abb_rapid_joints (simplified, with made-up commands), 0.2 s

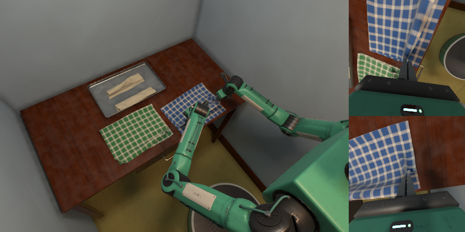R joints 27 17 -24 85 20 -89 22, 657 -229 895, 25 0 -97, -1 -100 0, 3. L joints 44 15 -64 83 33 -84 -27, 623 36 897, 25 -1 -97, -96 -12 -25, 2. Torso joints 811. Base. Camera 248 516 1996, 36 -34 -87, -57 -82 9
T_ROB_R: MoveAbsJ [26.6,16.7,-24.2,84.8,19.7,-89.1,22.2], v10, fine, tool0;
T_ROB_R: g_MoveTo 2.6;
T_ROB_L: MoveAbsJ [43.8,15.1,-63.5,83.2,32.8,-84.4,-26.9], v10, fine, tool0;
T_ROB_L: g_MoveTo 1.7;
Set_torso [810.5];
Set_base [0.0,0.0,0.0];

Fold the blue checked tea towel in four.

T_ROB_R: MoveAbsJ [26.0,16.5,-24.4,83.4,20.1,-89.2,21.9], v100, fine, tool0;
T_ROB_R: g_MoveTo 0.0;
T_ROB_L: MoveAbsJ [42.9,14.6,-63.6,81.4,34.0,-84.2,-27.6], v100, fine, tool0;
T_ROB_L: g_MoveTo 0.0;
